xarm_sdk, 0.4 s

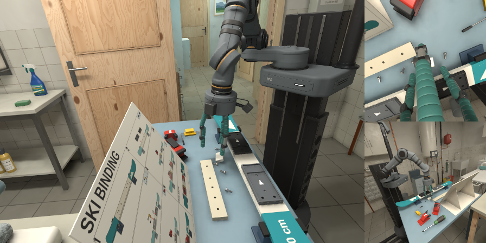R 528 28 64, 6 -6 -100, -23 -97 5, 74. Base. Camera 960 476 471, -49 -75 -45, -81 58 -7
arm.set_servo_cartesian([527.7, 27.9, 63.7, 177.4, -4.1, -12.9])
arm.set_gripper_position(492)
base.move(0.0, 0.0, 0.0)

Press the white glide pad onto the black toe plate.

arm.set_servo_cartesian([527.1, 25.4, 52.4, 178.1, -3.4, -13.4])
base.move(0.0, -0.1, 0.0)
